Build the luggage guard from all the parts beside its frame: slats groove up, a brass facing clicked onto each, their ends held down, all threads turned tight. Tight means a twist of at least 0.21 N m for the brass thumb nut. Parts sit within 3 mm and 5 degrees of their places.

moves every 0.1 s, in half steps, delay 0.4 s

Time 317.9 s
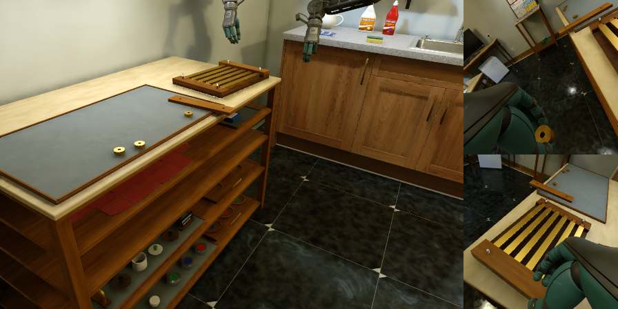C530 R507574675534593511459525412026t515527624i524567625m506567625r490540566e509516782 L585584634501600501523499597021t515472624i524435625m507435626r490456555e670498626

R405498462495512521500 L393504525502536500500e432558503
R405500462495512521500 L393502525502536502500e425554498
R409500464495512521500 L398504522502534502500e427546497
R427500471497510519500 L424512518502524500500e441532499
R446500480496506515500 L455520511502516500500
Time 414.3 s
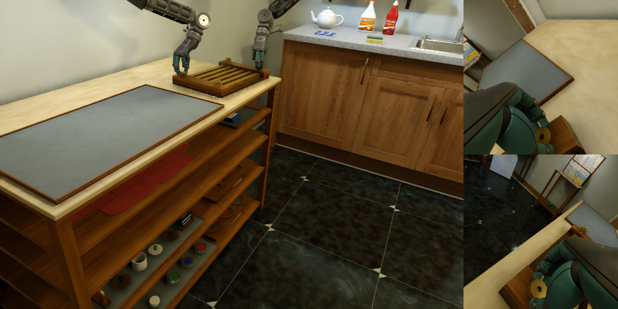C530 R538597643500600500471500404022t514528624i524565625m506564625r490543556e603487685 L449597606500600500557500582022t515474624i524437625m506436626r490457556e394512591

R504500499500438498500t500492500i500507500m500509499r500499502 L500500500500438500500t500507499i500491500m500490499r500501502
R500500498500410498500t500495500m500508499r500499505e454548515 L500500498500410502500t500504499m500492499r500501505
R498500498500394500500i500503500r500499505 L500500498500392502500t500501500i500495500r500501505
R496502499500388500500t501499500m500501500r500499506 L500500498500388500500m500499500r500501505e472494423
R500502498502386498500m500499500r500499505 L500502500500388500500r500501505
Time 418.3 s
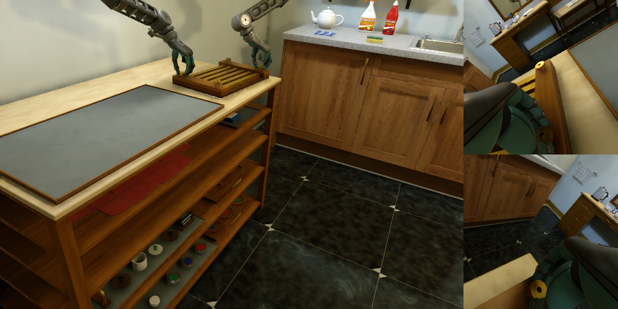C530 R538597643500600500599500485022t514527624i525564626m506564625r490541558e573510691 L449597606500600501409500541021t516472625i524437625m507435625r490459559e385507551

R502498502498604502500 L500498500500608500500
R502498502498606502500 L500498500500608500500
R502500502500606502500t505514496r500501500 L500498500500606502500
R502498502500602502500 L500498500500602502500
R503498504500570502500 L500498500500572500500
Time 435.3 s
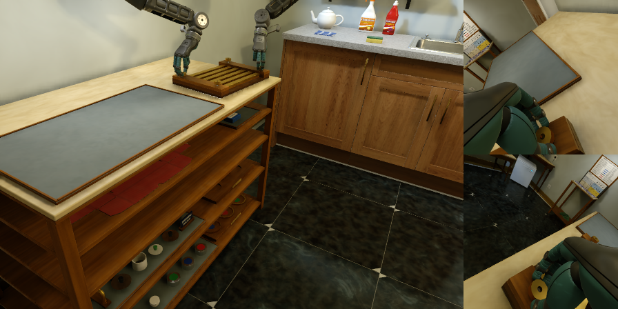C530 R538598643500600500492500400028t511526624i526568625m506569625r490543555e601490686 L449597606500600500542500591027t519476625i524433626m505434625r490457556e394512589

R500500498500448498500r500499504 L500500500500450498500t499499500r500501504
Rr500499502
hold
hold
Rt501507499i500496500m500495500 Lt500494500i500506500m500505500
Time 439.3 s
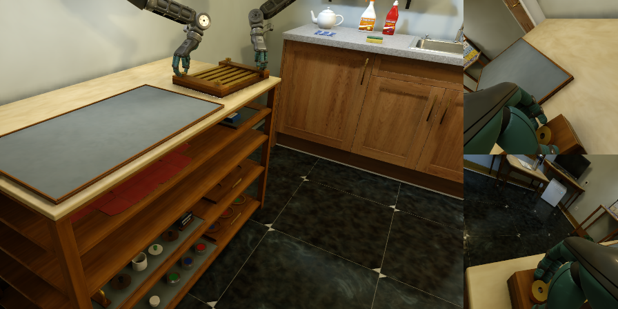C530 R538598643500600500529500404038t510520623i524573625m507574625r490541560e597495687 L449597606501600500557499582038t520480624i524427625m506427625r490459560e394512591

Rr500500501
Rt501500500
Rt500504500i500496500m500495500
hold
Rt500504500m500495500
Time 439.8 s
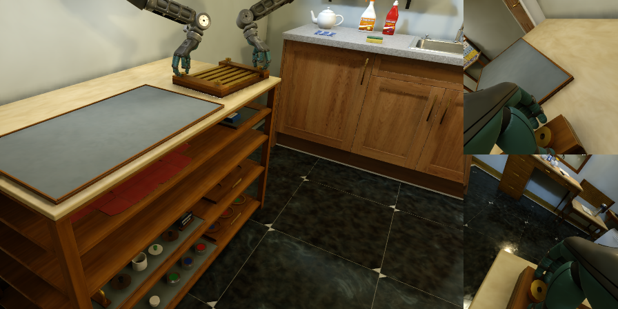C530 R538597644500600501575501433039t515520624i524574625m506574625r490540565e585504689 L449597606501600500557499582038t515480624i524427625m506427625r490460566e394512591

Rt500504500i500497500m500495500
Ri500497500m500495500
Rt500504500i500497500m500495500
Rt500501500i500497501m500501500
Rt500499500i500497501
Ri499495500
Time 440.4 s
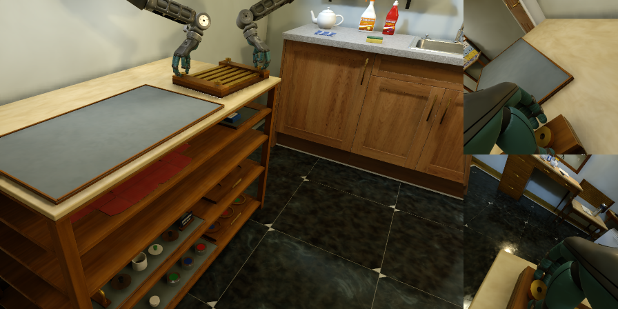C530 R538597644500600501574500433029t515525624i524569625m506567625r490540566e585504689 L449597605501600500557499582038t515480624i524427625m506427625r490460566e394512591

Rt500505499i499497499m500497499
Rt501517496i499492497m500491497r500500497
Rt502519495i499491497m500491497
R500500500500516500500t502520494i498490497m499490497r500500497
R502500500500544500500t502521493i498489496m499490496r500500497
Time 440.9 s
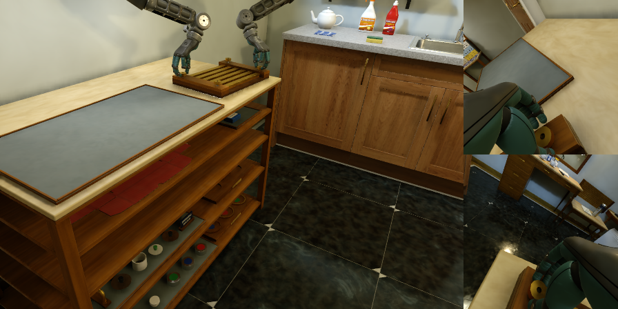C530 R538597643500600501574500433026t515525624i524565626m506567625r490540566e585504689 L449597605501600500557499582038t515480624i524427625m506427625r490460566e394512591

R502502500498568500500i498489497r500500497
R502502498498576500500t503522493i498489497m500489496r500500497
R500500498500576502500t505521493i498491497m500488495r500500497
R495500497500576502500t508524492i498491497m499486494
R493502497501578504500t510527490i498491497m498483493r500501497
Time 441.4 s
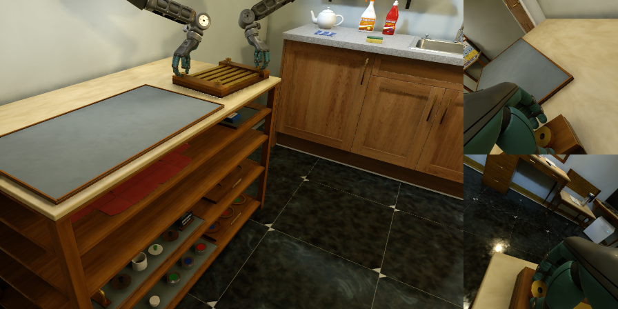C530 R538597644501600501560500420021t514529624i524563625m506565625r490540562e588502689 L449597606501600500557499582038t515480624i524427625m506427625r490460566e394512591

R491502497501578504500t513529489m498482492
R490500500501562504500t515529489m499481492
R490500500501534504500t518528489r500501499
hold
Rt520529489m498480492r500502499
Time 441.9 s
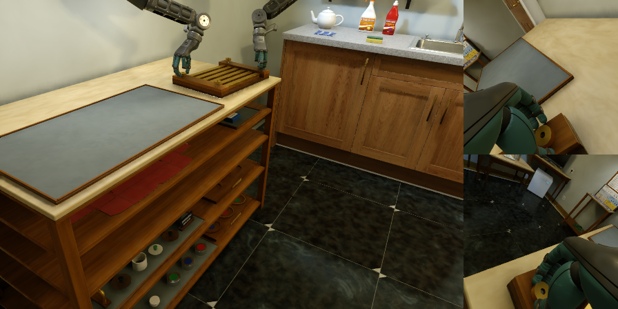C530 R539598643501600500496500400018t506530623i524559624m506567625r490541557e599492687 L449597606501600500557499582038t515480624i524427625m506427625r490460566e394512591

Rt511529488i498492497m498477490
Rt498510497i499497499m500489496r499500500 L496490501t500502500i500498500m500498500
Rt490485505i501502501m502504501r500499501 L496472503
R492490515t490481505i501503500m502509501 L504460501500482502500
R490474516t490479505i501504500m501510501 L513458492500450502500
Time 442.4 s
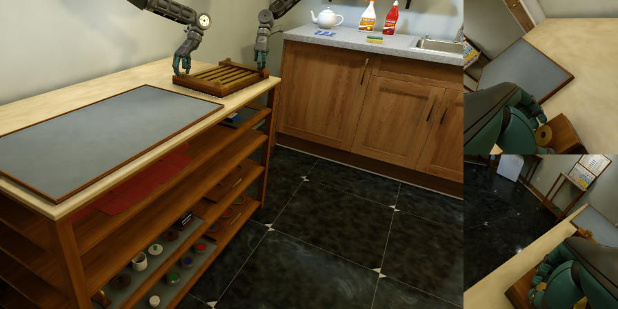C530 R540598642501600500475500403004t525542620i523555623m505565625r490543555e603488685 L449598605501600500557499582038t515480624i524427625m506427625r490460566e394512591

R481462521502482502500t488473505i501513501m500512501r500499502 L524468484500422500500
R473458518500452500500t490479502i500514501m500506500r500499505 L529484477500408500500
R465466522500424498500t496490501i500511501r500499505 L534496472498402500500
R456482529500410498500t500498501i500506501r500499506 L534500474498402500500
R453494534500404498500t501502500r500499505 L531500477500402500500
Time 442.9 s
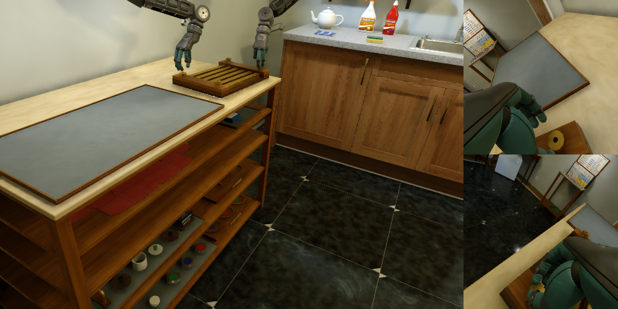C530 R538594643500600500475500403020t519530623i524561624m507571625r490542556e603486686 L451590604500600501537499593041t515481624i524425625m506425625r490460566e392511588

R452500532500402498500t501502500e405566525 L532500475500404500500
R454500531502402498500 L534500474500404500500
R453500534502402498500r500500501 L535500476502404500500
R455500533502402498500 L532500475502402500500
R455500533502404498500 L534500474502402500500
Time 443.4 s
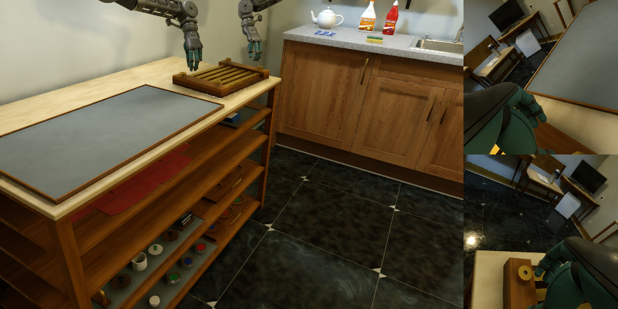C530 R528588650499600500544500410042t514518624i524575626m507575625r490540565e592497690 L460589598499600500453500588041t515481624i524425625m506425625r490460566e389513569

R455500533502404498500e405506527 L534500474502402500500
R453500534502404500500e390478546 L537500476502402500500
R455498533502406500500e383456553 L533498477502406500500
R461498532504414499500e390448546 L531498479502416500500
R464500528502422498500e402450532 L529498479502422500500
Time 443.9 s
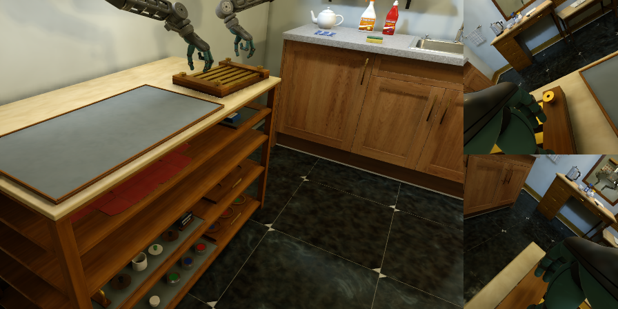C530 R517589659499600499597500475042t515518624i524575626m507575625r490540566e568507695 L468589592499600499402499521041t515481624i524425625m506425625r490460566e388508544

R466500526502430498500e418454521 L529500481502426500500e555486423
R468498525502434500500e439462513 L527500482502428502500e556488433
R473498520500440500500e455468509 L526498484502430502500e559492440
R480500515500454500500e453466507 L528498484502430502500e564494443
R483500511500468500500e442458505 L527498482502428502500e582494441
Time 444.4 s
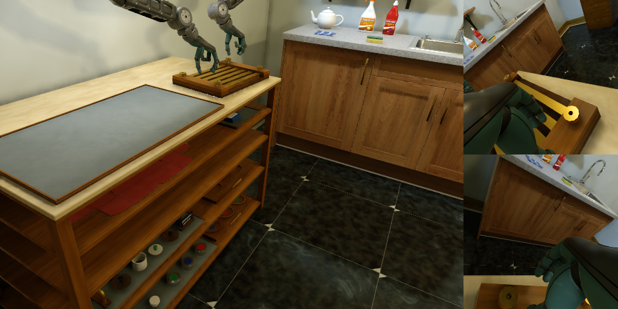C530 R506589667500600500587500550042t515518624i524575626m507575625r490540566e540498706 L476589586500600499416499446041t515481624i524425625m506425625r490460566e395502521

R489500508500480500500e450464502 L530498483502422502500e609490432
L533500481500414502500e629486433
L529500481500422502500e609492457
R500498500 L522498486500442502500e572500481
L509498495502466502500e540504494
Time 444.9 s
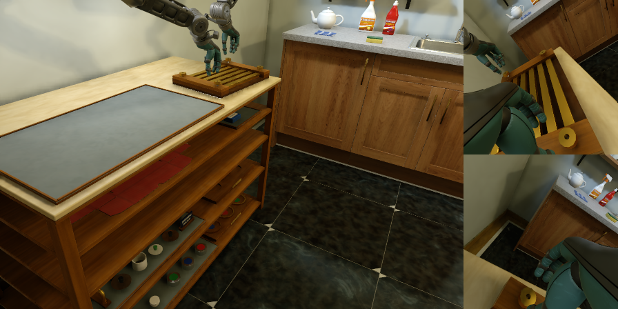C530 R500589671499600500558500581042t515518624i524575626m507575625r490540566e526488708 L482589581500600499465500406041t515481624i524425625m506425625r490460566e411500505

L506498497500484502500
hold
hold
hold
R500512500 L500512500
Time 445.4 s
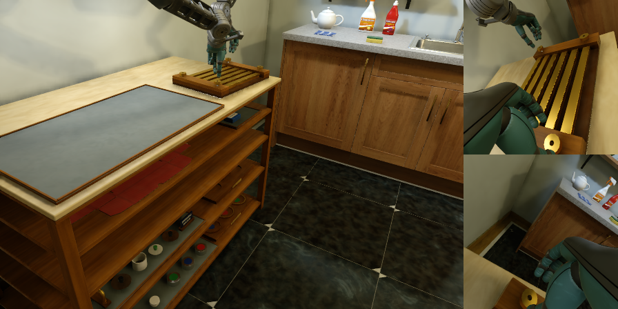C530 R500589671500600500557500582042t515518624i524575626m507575625r490540566e523485709 L487588578500600500516500401041t515481624i524425625m506425625r490460566e433498496

R502524500 L498524500
R502532500502498500500 L496532503
R500532500 L498532502
R500528500 L500530500
R500522500e491508493 L500524500
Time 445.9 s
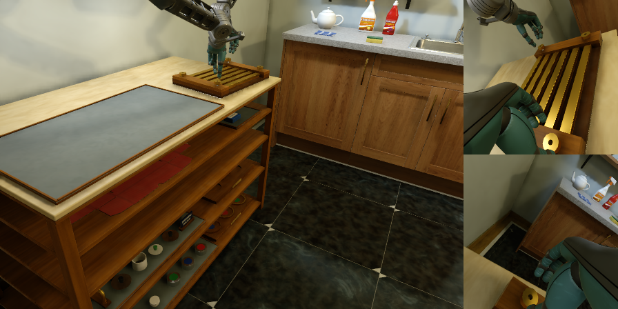C530 R500590671500600500557500582042t515518624i524575626m507575625r490540566e523486708 L487590578500600500517500401041t515481624i524425625m506425625r490460566e434499496

R500512500 L498514500
hold
hold
hold
Rt500505500i499494500m500495500 Lt500494500i500505500m500504500
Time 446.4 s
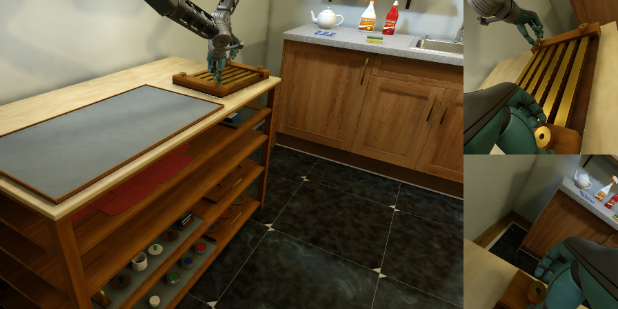C530 R500597671500600500556500583042t515518624i524575626m507575625r490540566e521490706 L487597578500600500517500401041t515481624i524425625m506425625r490460566e436502497

hold
Rt500505500i500494500m500495500 Lt500495500i500505500m500504500
Rt500504500i500494500m500495500 Lt500495500i500505500m500504500
Rt500504500i500494500m500495500 Lt500496500i500505500m500504500
Rt500504500i500494500m500495500 Lt500501500i500505500m500504500
Rt500505500i500494500m500495500 Lt500501500i500505500m500504500
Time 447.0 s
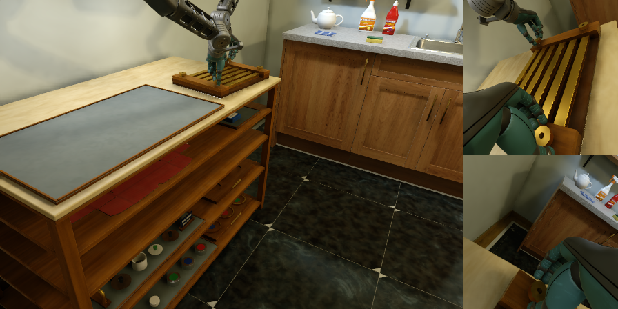C530 R500597671500600501556500583033t515522624i523570626m507571625r490540566e520490706 L487597578500600500517500401032t515476625i524429625m506428625r490460566e436502497

Rt500501500i500498500m499500500 Li500501500m500504500
Rt501507498i499497498m499498499r500500499 Lm500504501
Rt501513497i499495498m500496498r500500497 Lm500502501
Rt502516496i499493498m500494498 Lt500493499i500504499m500501499
Rt501514496m500494498r500500497 Lt501490498i499506499m500503498r500500497
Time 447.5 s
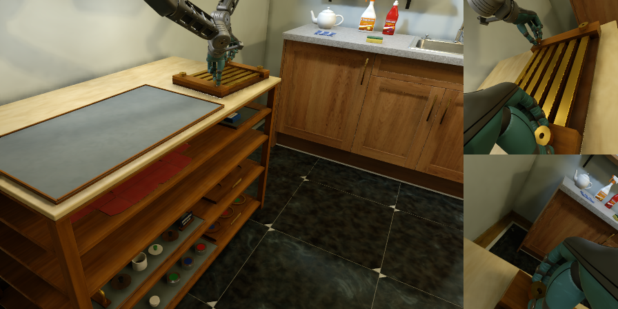C530 R500597671500600501556500583023t515525625i524563626m507565626r490540566e520490706 L487597578500600500517500401025t515476625i524436626m506435625r490460566e436502497

R502500500500526500500t501515496i499491498m500493498r500500497 L502500500502526498500t500492498
R502500500498570500500 L502498500502572498500t501491498m500504498r500500497
R502500498498598500500r500500497 L500498498502598498500t501490497i500506498r500500497e381508545
R504500497498596500500 L500498498502594500500t501489497m500504498
R502500498498586500500i498492497r500501497 L500498498502586500500t501488497i499507498m500505498r500500497
R502502498498580500500 L502500498500580498500t500487497i498508498r500499497
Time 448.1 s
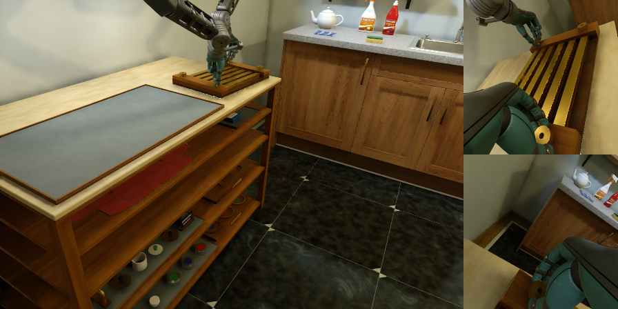C530 R500597671500600501561500579021t515527624i524562626m506565625r490540562e521491706 L487597578500600500511500401023t515474624i523436626m506436625r490460564e434502498

R502500498498578502500 L500500498500578498500t501486497m500506498e420518581
R502500498500576502500t502515496m499493497r500501498 L500500498500576500500r500499498e439516574
R502502498500576502500 L500500498500578500500i499509497r500499498e455516572
R500500498498580500500 L500500498498582500500e458520583
R500500498498584502500 L500500498498586498500
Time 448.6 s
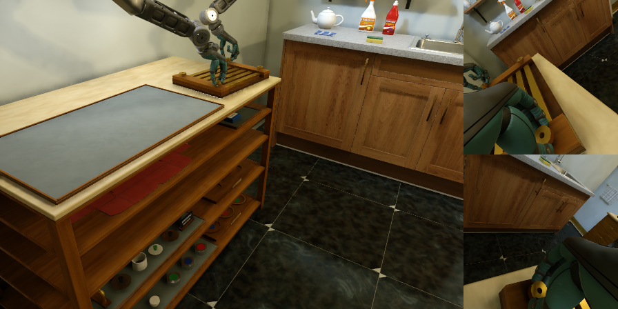C530 R500597671501600500599499511021t515527624i524562626m507565625r490541558e532496706 L487597578500600501436501423022t515473624i524436626m506436625r490459559e407505513

R500500498498592502500 L498500498498596498500r500499499
R500500500500606502500e579496500 L498500498500608500500e479534637
R500502500500614502500 L498500498500616500500
R500502500500616502500 L498500498498620502500
R500502502500618502500e599484485 L496500499498620502500
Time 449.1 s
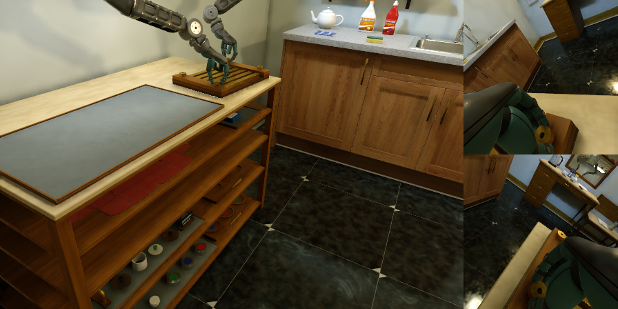C530 R500597671501600500582500443021t515527624i524562625m506564625r490542556e544498706 L487597578500600501401500483022t516473624i524436625m507436625r490458556e394510534

R501502504500616502500 L496500499500620502500
R501500504500584502500 L496500501498586502500t500488497m499505498
R501500504501538504500 L496500501498540502500t501488497i499508498
R499502504500508502500
hold
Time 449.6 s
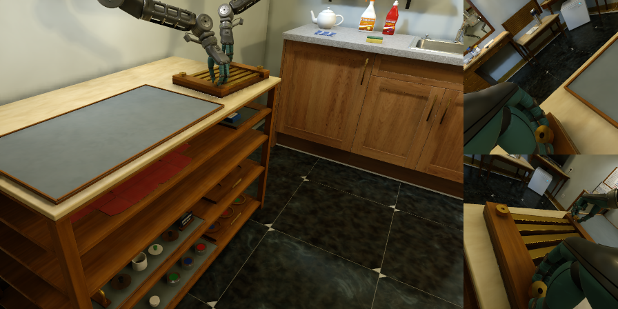C530 R500597670502600500496500400021t514527624i524562625m506565625r490542556e567496704 L487597578501600502433500574022t515473624i524436625m507436625r490457556e395518569

Rt503512497i498492498r500501500 Lt502488497i499507498
R498500502502496502500t501505499i499496499m500496499 L500500500t501495499i499503499m500502499
R498500502502494502500t500499500i500501500m500501500r500499500 L504498501500494500500t500501500i500499500m500499500
R498500500502478500500t500498500i500502500m500503500r500499500 L504498501500480500500t500502500i500497500m500497500
R498500500502458500500t500496500i500504500m500505500 L502498500500460500500t500504500i500496500m500495500
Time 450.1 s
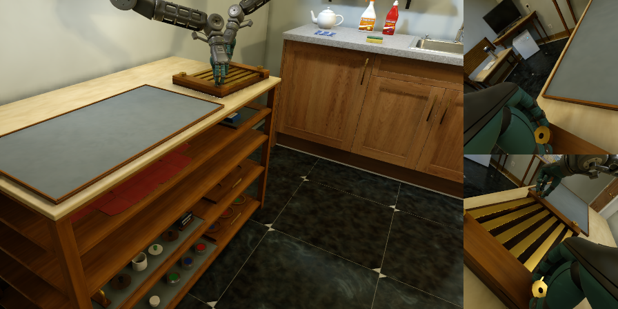C530 R500597670501600499459500409021t514528624i524562626m506566625r490542556e576494702 L487597578501600501466500594022t514473624i524436625m505436625r490457556e401520582

R498500500500430500500t500492500i500510499m500508500r500499503e442510515 L500500498500432500500t500507500i500491500m500492500r500501503
R498500498500406498500t500494500i500511499m500505500r500499505 L500500498500406500500t501505500i500493500r500502506
R496500499500390498500i500506500m500502500r500499505 L500500500500390500500t501502500i500496500r500503507
R499500496502386498500i500501500r500499506e403510513 L500500500500386500500m501499500r500501506
R502500498502388498500t501500500i500498500r500499505 L502500500500388498500r500500504
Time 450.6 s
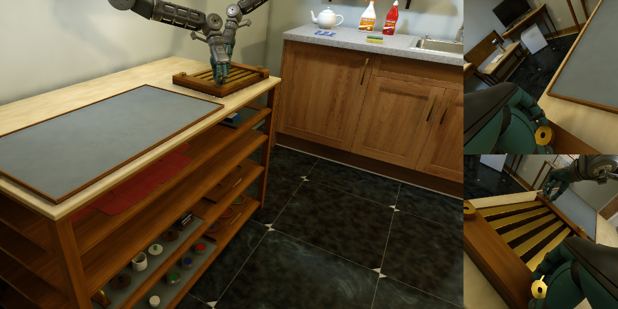C530 R500597671501600500473500404027t514526624i524566626m506569625r490542556e573495703 L488597578501600501454500589028t514476624i524433625m506433625r490457556e399520578

R502500500502390498500r500500504 L500500500500390498500
R502500500502396498500 L500500500500398500500
R502500500502406498500e431494501 L502500498502408500500r500500501
R500500502502414498500 L502500500502414500500e549474397
R500500502502416498500 L498500500500416500500e550478415
